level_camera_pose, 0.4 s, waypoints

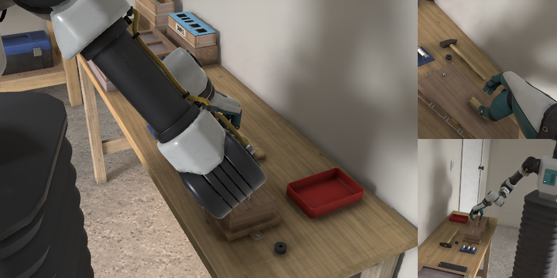R 25 581 897, 0 100 1, 79 0 61, 34, tips 15 22 125, 24 71 125, 7 71 125, -10 40 66, -22 39 60. Base. Camera 1504, 1 55 83, 100 -1 0
R506645474500600501579500561034t500500500i500500500m500500500r500500500l500500500 B500500500

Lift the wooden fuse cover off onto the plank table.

R507645468500600500590500544034m500499500
